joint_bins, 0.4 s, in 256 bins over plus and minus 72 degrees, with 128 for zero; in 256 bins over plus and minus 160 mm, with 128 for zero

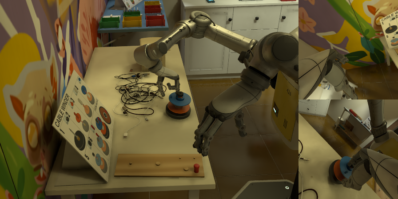R joints 101 55 -86 94 136 -110 -133, 561 -221 119, 1 3 -100, -97 -23 -1, 29, tips 14 25 134, 18 92 137, 7 48 80, -11 44 71. L joints 110 103 -67 99 -90 100 -137, 477 452 367, 1 0 -100, -91 -42 0, 104, tips 9 10 133, 25 -112 135, 6 -113 135, -11 -113 131. Torso joints 479. Base. Camera 636 1067 838, 1 -86 -50, -100 1 -3

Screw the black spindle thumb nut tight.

127 135 129 135 127 128 128 62 128 128 128 127 119 128 128 128 128 128 128 128 128 128 128 128 128 128 128 255 128 128 128 128 128 128 128 128 128 128 128 128 128 128 128 128
